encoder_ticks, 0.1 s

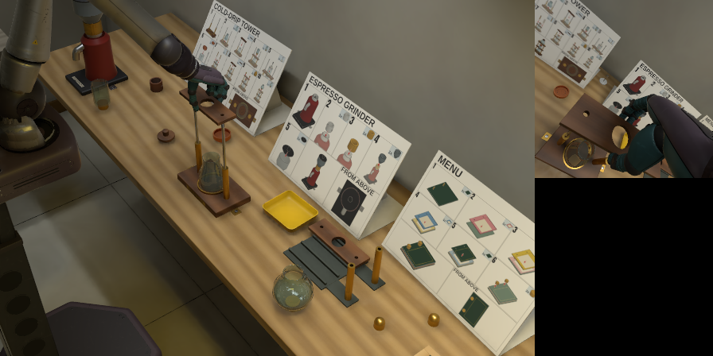R joints 1 24 -12 120 -89 -12 81, 515 -54 309, 0 0 -100, 100 1 0, 53, tips 15 12 125, 24 80 126, 6 80 125, -10 43 55, -22 42 51. Torso joints 823. Base. Camera -268 -1391 1377, 45 61 -65, 81 -59 0
2059,2323,1906,3412,1039,1914,2971,53,15,12,125,24,80,126,6,80,125,-10,43,55,-22,42,51,823,0,0,2048

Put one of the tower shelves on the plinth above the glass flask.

2059,2327,1908,3413,1061,1916,2952,38,15,33,122,24,69,125,6,69,123,-10,43,55,-22,42,51,823,0,0,2048
